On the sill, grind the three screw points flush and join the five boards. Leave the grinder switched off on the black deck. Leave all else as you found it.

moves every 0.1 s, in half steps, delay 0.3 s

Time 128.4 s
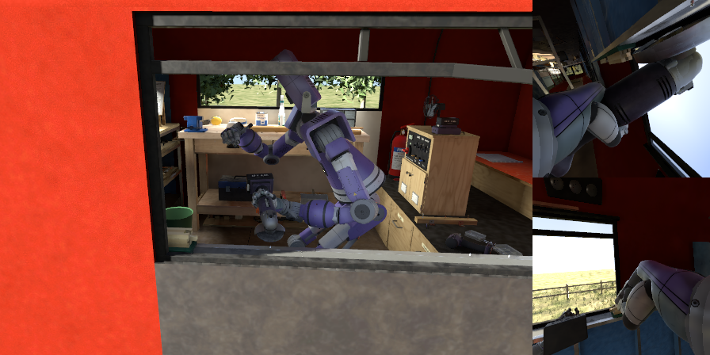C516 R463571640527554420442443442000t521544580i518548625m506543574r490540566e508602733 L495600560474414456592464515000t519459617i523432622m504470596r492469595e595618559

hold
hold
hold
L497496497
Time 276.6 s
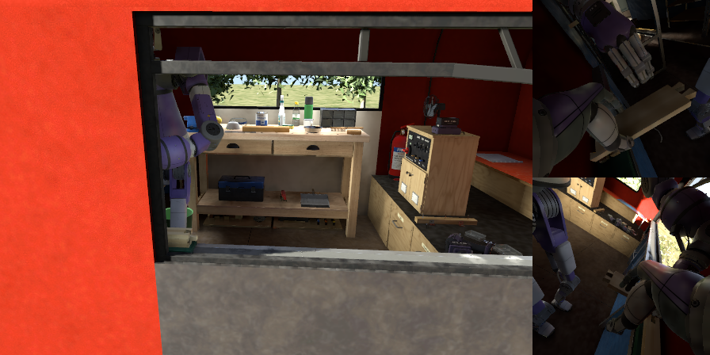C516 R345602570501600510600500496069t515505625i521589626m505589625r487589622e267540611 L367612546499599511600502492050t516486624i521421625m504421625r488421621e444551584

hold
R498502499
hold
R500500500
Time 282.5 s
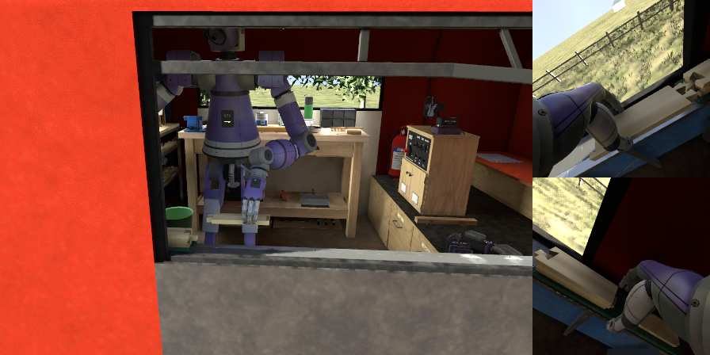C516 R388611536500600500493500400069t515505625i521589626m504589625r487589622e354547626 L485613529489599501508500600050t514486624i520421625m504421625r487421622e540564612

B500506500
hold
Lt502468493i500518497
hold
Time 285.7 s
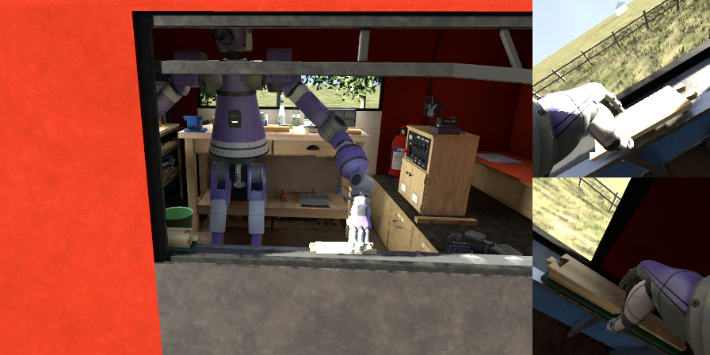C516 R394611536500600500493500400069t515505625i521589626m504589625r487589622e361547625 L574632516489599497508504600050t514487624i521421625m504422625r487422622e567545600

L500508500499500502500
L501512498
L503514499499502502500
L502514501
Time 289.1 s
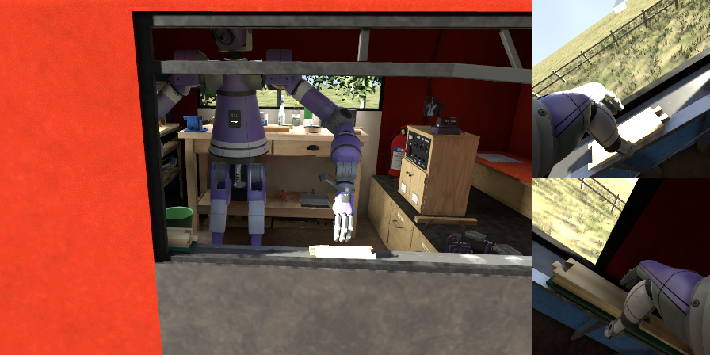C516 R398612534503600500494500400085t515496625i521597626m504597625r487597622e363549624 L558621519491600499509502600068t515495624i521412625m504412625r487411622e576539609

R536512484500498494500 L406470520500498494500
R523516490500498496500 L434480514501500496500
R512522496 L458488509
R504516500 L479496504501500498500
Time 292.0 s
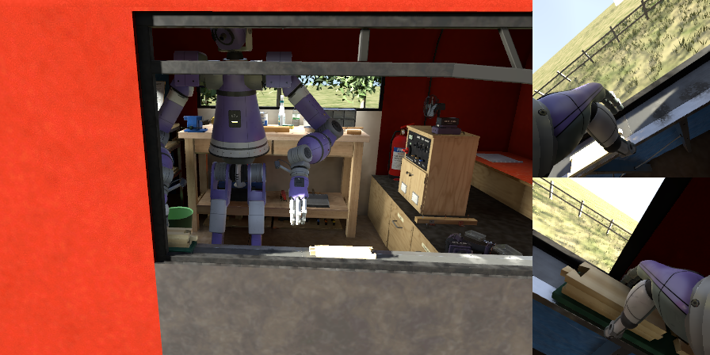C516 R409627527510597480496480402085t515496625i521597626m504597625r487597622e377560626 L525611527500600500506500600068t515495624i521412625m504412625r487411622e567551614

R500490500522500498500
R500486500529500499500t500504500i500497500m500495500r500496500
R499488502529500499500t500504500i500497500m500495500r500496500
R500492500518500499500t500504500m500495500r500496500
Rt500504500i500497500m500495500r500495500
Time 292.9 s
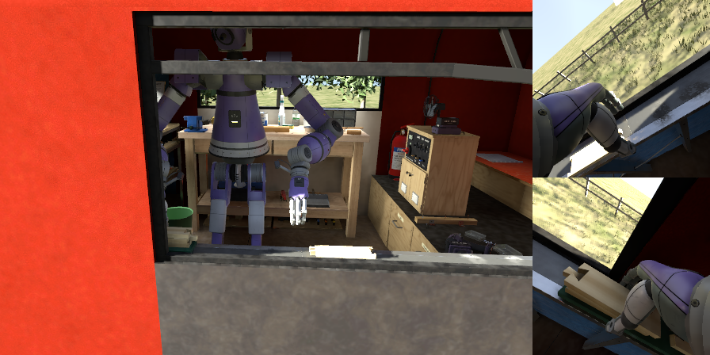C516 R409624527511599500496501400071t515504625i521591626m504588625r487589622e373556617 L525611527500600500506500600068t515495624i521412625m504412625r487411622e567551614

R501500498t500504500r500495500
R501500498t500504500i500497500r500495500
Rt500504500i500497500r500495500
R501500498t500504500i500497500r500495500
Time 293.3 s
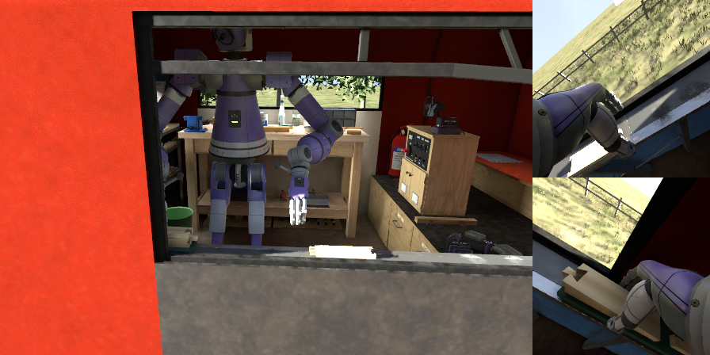C516 R408624527511599500496501400064t515508625i521587626m504588625r487583622e373556617 L525611527500600500506500600068t515495624i521412625m504412625r487411622e567551614

Rt500499500i500496500r501500500
Rr500501500
Ri500496500
Ri500495500
Ri500500499
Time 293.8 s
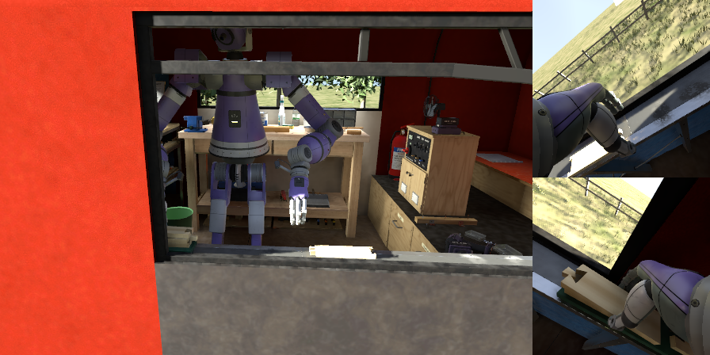C516 R408625527511599500496501400059t515511625i521582626m504588625r487579622e373556617 L525611527500600500506500600068t515495624i521412625m504412625r487411622e567551614

Rt501512499i500495499m500496500r500499499
Rt502525496i500489498m500493499r500497499
Rt502532493i500483497m500491499r501496499
Ri500481497r501495500
Rt502531493i499476496m500492499
R500494500m500493499r500494499
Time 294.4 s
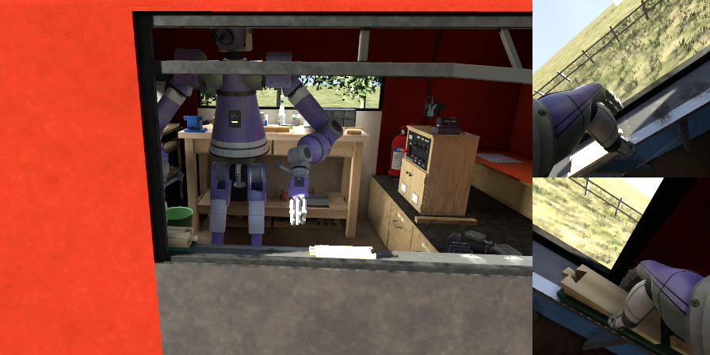C516 R408625527511599500496501400053t515514624i521580625m504584625r487579621e373556617 L525611527500600500506500600068t515495624i521412625m504412625r487411622e567551614

R500470500t501531492i499477496
R491446501t501532492m500495499r500494499e470476499
R463444507
R430458513 L500502500
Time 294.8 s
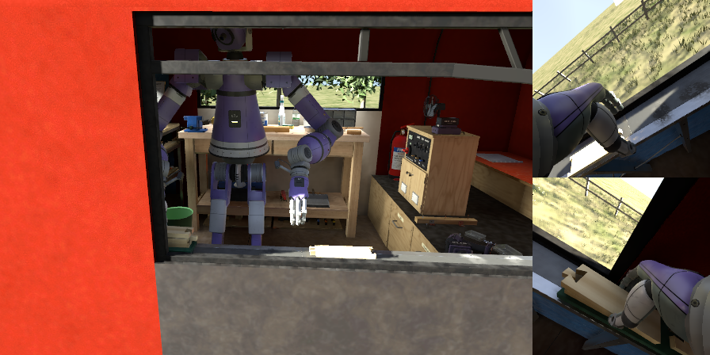C516 R409624527511599500496501400050t516514624i521580625m504580625r487578621e373556617 L525611527500600500506500600068t515495624i521412625m504412625r487411622e567551614

R399476520 L499504502
R383486522
R381494523 L500502500
R380494520 L501504498
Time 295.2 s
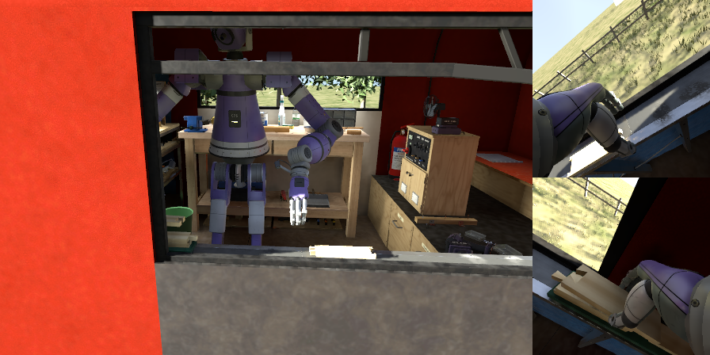C516 R398613528511599500496500400050t516514624i521580625m504580625r487578621e364549619 L525612527500600500506500600068t515495624i521412625m504412625r487411622e567551614

R377496522
R381496521 L500502500
R395496520 L500502500
R413496517
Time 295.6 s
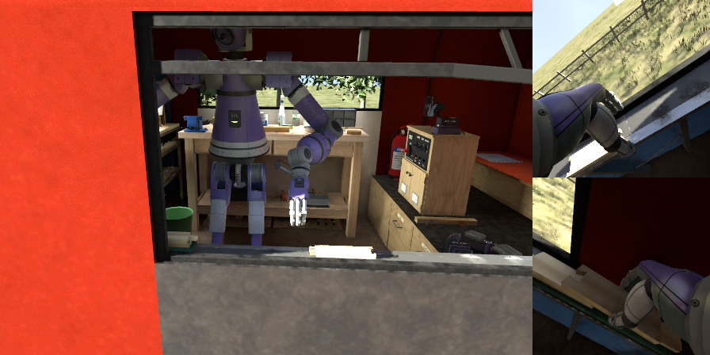C516 R372612533511599500496500400050t515514624i521580625m504580625r487578621e353536624 L525612527500600500506500600068t515495624i521412625m504412625r487411622e566551614

R442496511499502502500 L500502500
R464496505
R484500502500500500500
hold
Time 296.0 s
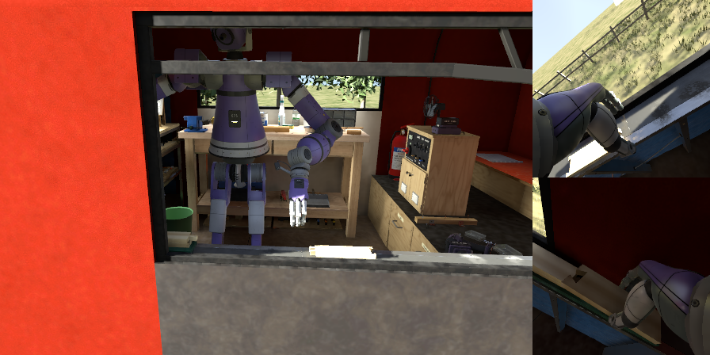C516 R351611537510599500496500400050t515514624i520580625m504580625r487578621e347526625 L525613527500600500506500600068t515495624i521412625m504412625r487411622e566551614

hold
hold
hold
hold
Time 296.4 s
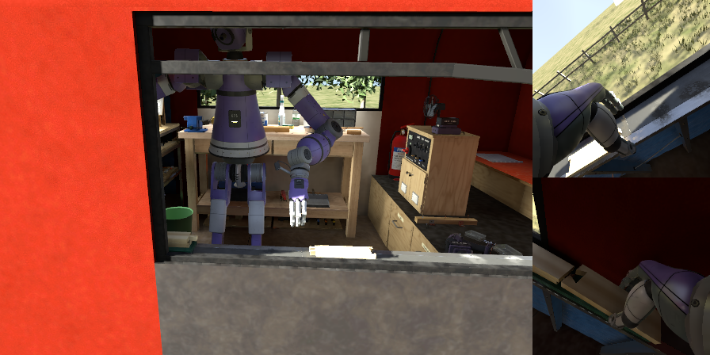C516 R348611537510599499495500400050t515514624i521580625m504580625r487578621e346524625 L525613527500600500506500600068t515495624i521412625m504412625r487411622e566551614

B500498500
B500496500
L500500500 B500492500
R497500501 B500489500
B500486500
B500483500
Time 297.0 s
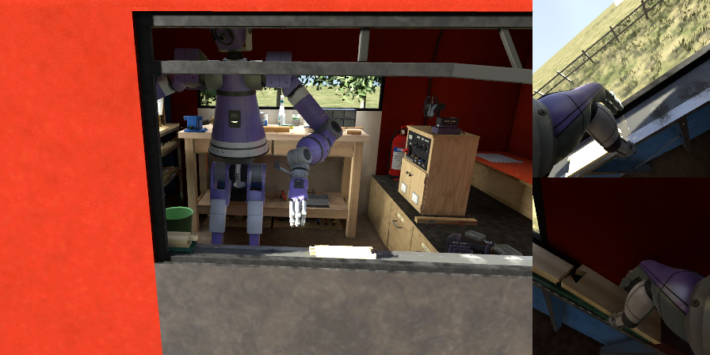C516 R347611537510599499495500400050t515514624i521580625m504580625r487578621e346525625 L524613527500600500506500600068t515495624i521412625m504412625r487411622e565551614

Rt500532492i500478496 B500480500
B500477499
B500474499
B501472500
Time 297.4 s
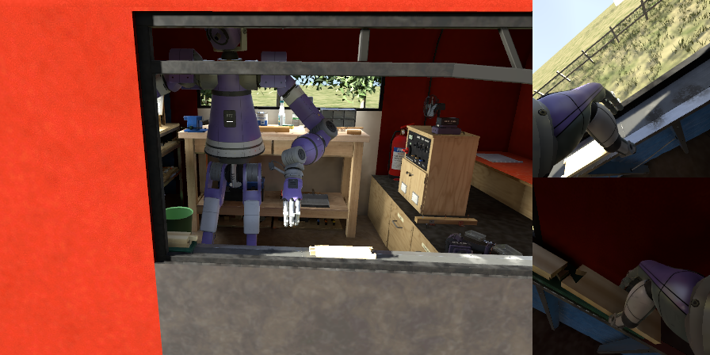C516 R342611538510599499496500400050t515514624i521580625m504580625r487578621e340524626 L518613527500600500506500600068t515495624i521412625m504412625r487411622e560551615

R500500500 B501470500
B500468500
B500466500
B500464500
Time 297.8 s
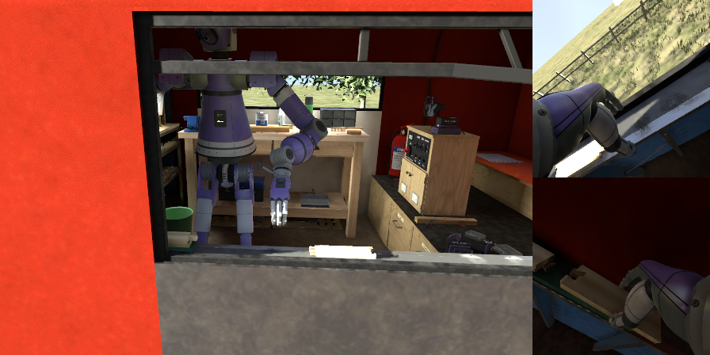C516 R330611539510599499495500400050t515514624i521579625m504580625r487579621e329524626 L507613528500600500506500600068t515495624i521412625m504412625r487411622e549551615

B500463499
B500461499
B500461499
B500461500
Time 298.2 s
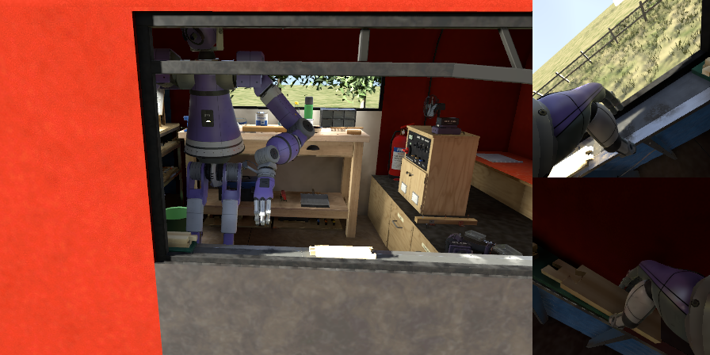C516 R316611540510599499495500400050t515514624i521579625m504580625r487579621e315524627 L493613529500600500506500600068t515495624i521412625m504412625r487411622e534551616

B501461500
B501461500
B500460499
B500461499
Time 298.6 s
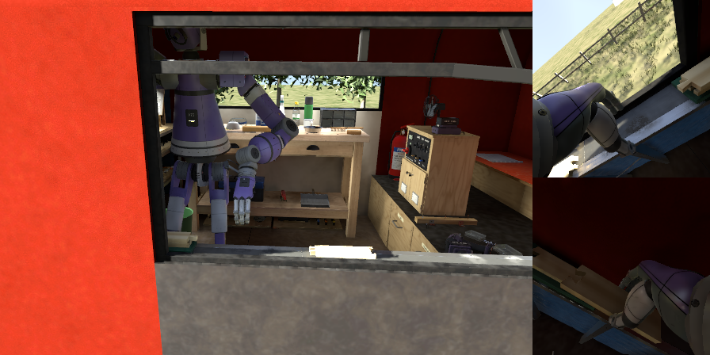C516 R299611541510599499495500400050t515514624i521579625m504580625r487579621e298524629 L476613530500600500506500600068t515495624i521412625m504412625r487411622e517551617

B500461499
B500462500
B500464500
B501466500
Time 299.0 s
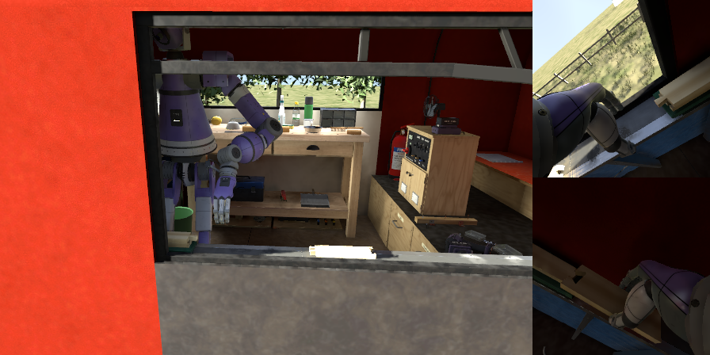C516 R282611542510599499495500400050t515514624i521579625m504580625r487579621e281524630 L459613531500600500507500600068t515495624i521412625m504412625r487411622e501551618

B501468500
B500469500
Rt502532492 B500471499
B500474499
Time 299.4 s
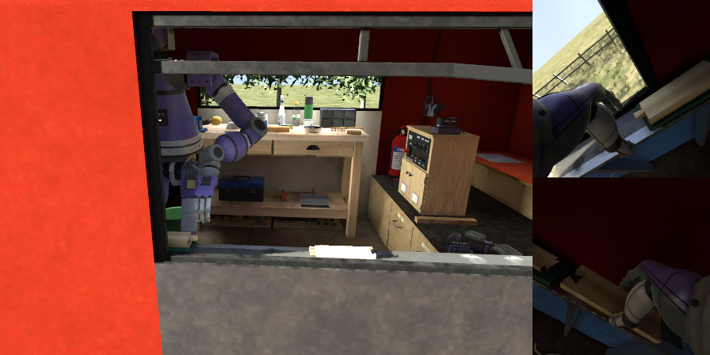C516 R266611543510599499495500400050t515514624i521579625m504580625r487579621e265524631 L443613532500600500507500600068t515495624i521412625m504412625r487411622e485551619

B500476500
B500479500
B500482500
B500484500
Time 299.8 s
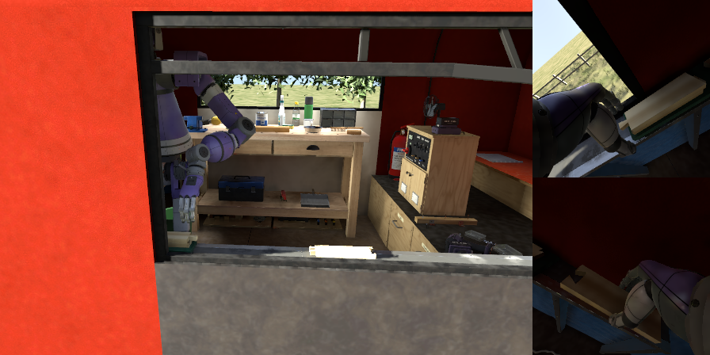C516 R253611544510599499495500400050t515514624i521579625m504580625r487579621e253524632 L430613532500600500507500600068t515495624i521412625m504412625r487411622e472551619

B500487500
B500491500
B500494500
hold
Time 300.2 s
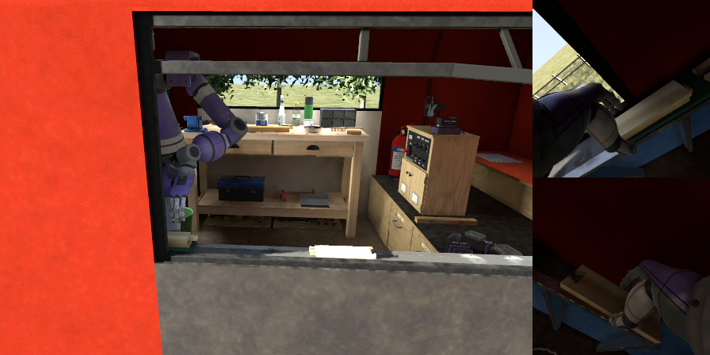C516 R245611545510599499495500400050t515514624i521579625m504580625r487579621e244524632 L422613533500600500507500600068t515495624i521412625m504412625r487411622e464551620

hold
hold
L476502501t500504500i500496500m500495500r500496500
L446504500499500502500t500510500i500490500m500490500r500490500
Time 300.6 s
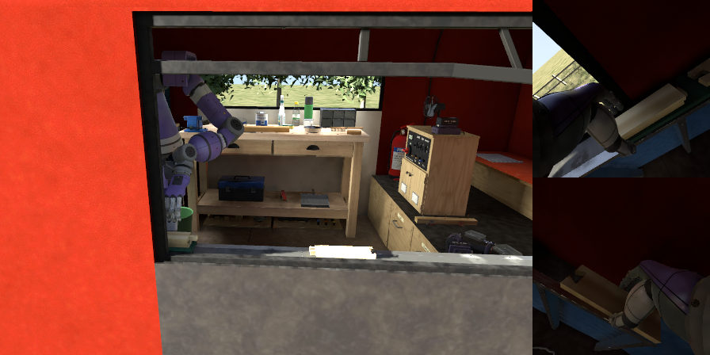C516 R242611545510599499495500400050t515514624i521579625m504580625r487579621e242524633 L419613533500600500507500600068t515495624i521412625m504412625r487411622e461551620

L411506501500500504500t500512500i500488500m500487500r501489500
L388508500500500504500r501491500
L374510501500500504500
L374510501500500504500r500498500
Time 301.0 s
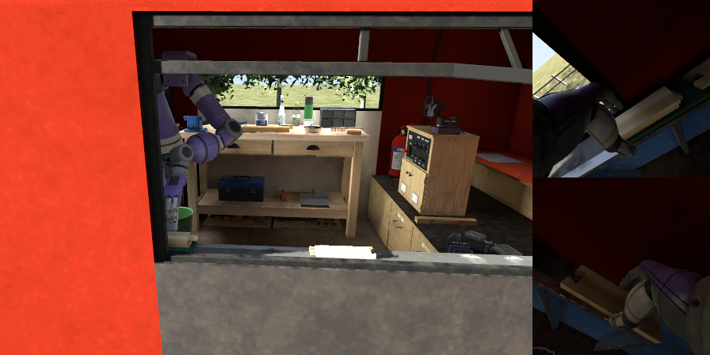C516 R243611545510599499495500400050t515514624i521579625m504580625r487579621e242524633 L414613533499600500507500600077t515499624i521407626m504407625r487407622e458554620

L374510501500500504500
L374510501500500504500e412526477
L373508500500500506500
L374508501500500506500
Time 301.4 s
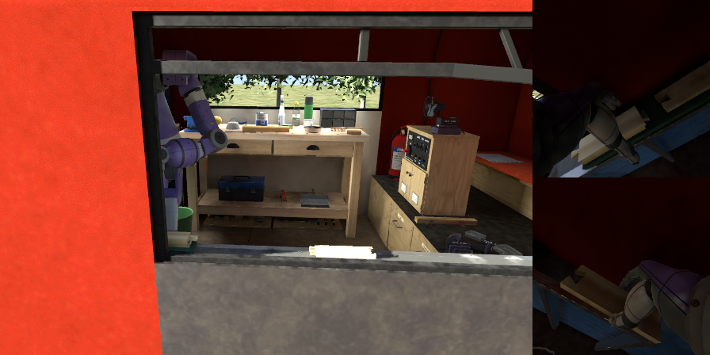C516 R243611545510599499495500400050t515514624i521579625m504580625r487579621e242524633 L388615533496600500507500600094t515508624i521399625m504398625r488398622e441564616

L372510502
L379514501500502504500
Rt503533492m501494499r500495499 L413532502
L456548502499500502500
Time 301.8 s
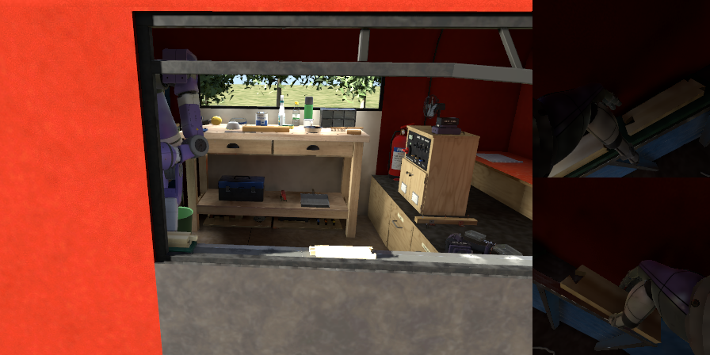C516 R243611545510599499495500400050t515514624i521579625m504580625r487579621e242524633 L361617533492600501506500600094t515508624i521399625m504398625r488398622e421568611

L482538501
hold
L501502498499500502500
L502500501
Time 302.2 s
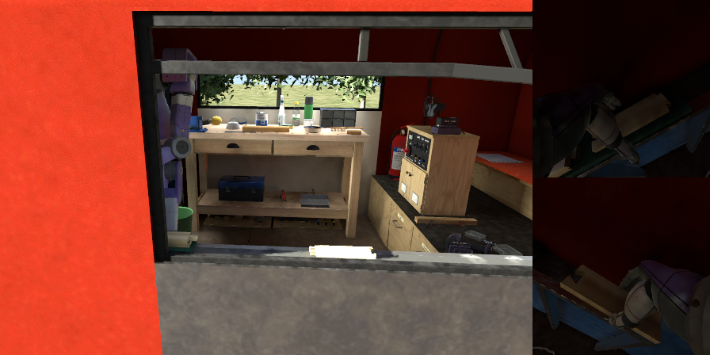C516 R242611545510599499495500400050t515514625i521580625m505580625r487578621e242524633 L342624534490600501507499600094t515508624i521399625m504398625r488398622e405568609

hold
hold
hold
L501506496494500500500
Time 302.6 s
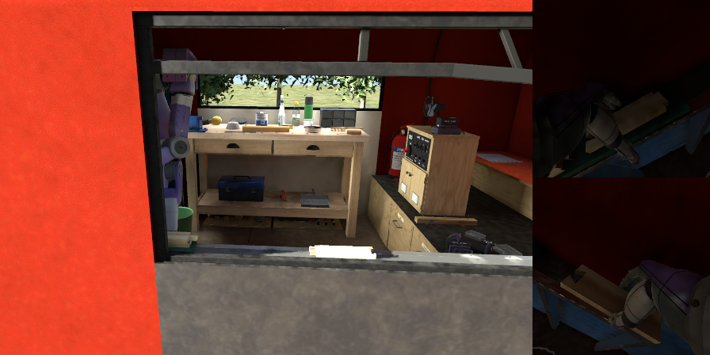C516 R243611545510599499495500400050t515514625i521580625m505580625r487578621e242524633 L342626533489599501507500600094t515508624i521399625m504398625r488398622e404568609

L500510494485500500500
L501516492478500502500e506504513
L501522492473500502500e502504516
L500528494478500502500e497504514
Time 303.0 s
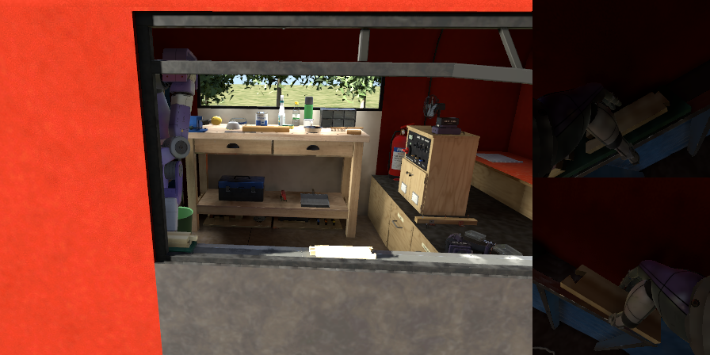C516 R243611545510599499495500400050t515514625i521580625m505580625r487578621e242524633 L342626533490599498507503600094t515508624i521399625m504398625r488398622e404568609

L500532496485500500500
L501530498
L500520500
L498510499m501500500
